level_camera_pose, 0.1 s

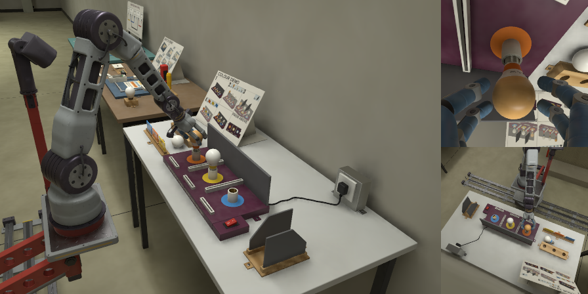R -93 665 1390, 39 80 46, -73 -4 68, 62, tips 18 -40 146, 18 39 146, -18 40 147, -18 -40 147. Camera 807, 1 46 89, 100 -2 0
R477666597539580546427496568062t500500500i500500500m500500500r500500500

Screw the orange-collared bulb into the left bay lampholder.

R477666598528587541411507545062i500500501m500499500
